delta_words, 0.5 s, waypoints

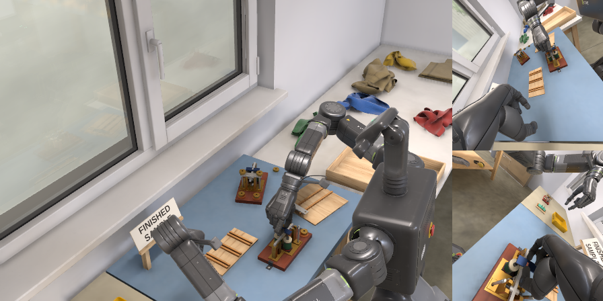R 142 1076 1179, -2 100 -2, -57 -3 -82, 6, tips 18 32 107, 19 61 108, 7 45 64, -10 41 57, -22 41 52. L -115 975 954, 0 100 1, -25 1 -97, 17, tips 15 -24 124, 15 -69 126, 7 -43 74, -10 -40 66, -21 -40 59. Base. Camera 1167, -2 54 84, 100 4 0

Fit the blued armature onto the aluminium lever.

R down 5 tipaway 0 close 6t501503499i501497498m500500500r500500500l501500501 L right 0 open 1t500500500i500500500m500500499r500500500l500500500 B500500500
